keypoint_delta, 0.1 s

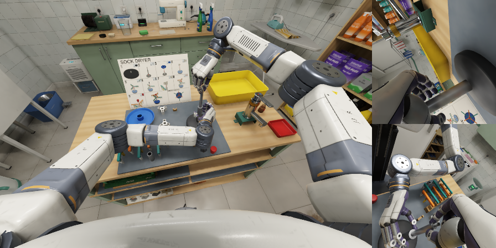R 73 340 471, 0 100 0, -78 0 -63, 1, tips 15 36 124, 16 59 125, 6 43 71, -10 40 63, -21 39 57. L 75 476 466, -45 28 85, -89 -7 -45, 40, tips 15 -19 124, 21 -75 126, 4 -75 125, -13 -75 122, -28 -76 110. Camera 595, 0 78 63, 100 0 0

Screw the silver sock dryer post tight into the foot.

R500500500500500493503500506t502516494i503483493m500500498r500500498l500501498 L500500500497499498505500502t500500500i500500500m500499500r500500500l500500500
